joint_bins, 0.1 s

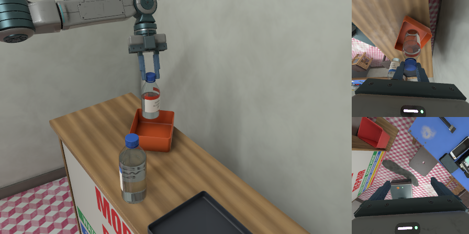R joints 48 0 68 0 -115 0, 725 -238 219, 0 0 -100, 0 -100 0, 110. L joints 29 63 42 81 -97 81, 492 769 212, 25 -43 -87, 87 50 0, 31. Torso joints 916. Camera 741 -41 667, -16 80 -58, 97 23 5

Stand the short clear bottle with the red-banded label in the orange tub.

128 128 128 128 128 128 255 128 126 125 126 130 125 0 128
